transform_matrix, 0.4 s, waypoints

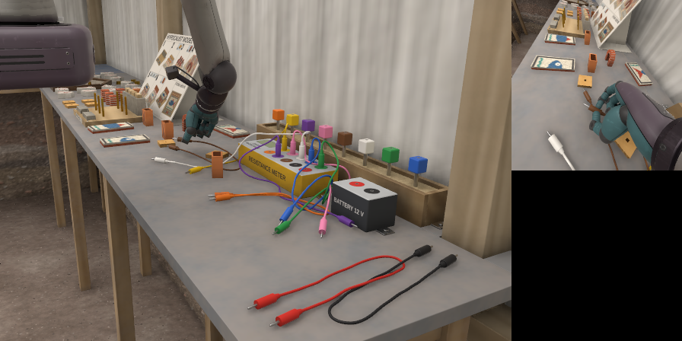R 416 337 29, -36 17 -92, 43 90 0, 0, tips 18 38 106, 19 59 108, 6 45 62, -10 43 56, -22 42 51. Base. Camera 28 -824 352, 43 85 -31, 89 -45 1
matrix: -0.832 0.426 -0.356 0.416 0.391 0.905 0.168 0.337 0.394 0.000 -0.919 0.029; gripper: 0.000; thumb: 0.018 0.038 0.106; index: 0.019 0.059 0.108; middle: 0.006 0.045 0.062; ring: -0.010 0.043 0.056; little: -0.022 0.042 0.051
base: 0.000 0.000 0.000

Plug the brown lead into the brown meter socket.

matrix: -0.814 0.434 -0.387 0.417 0.388 0.901 0.195 0.337 0.434 0.009 -0.901 0.013; thumb: 0.020 0.049 0.100; index: 0.020 0.050 0.103; middle: 0.006 0.045 0.063; ring: -0.011 0.044 0.055; little: -0.022 0.042 0.050
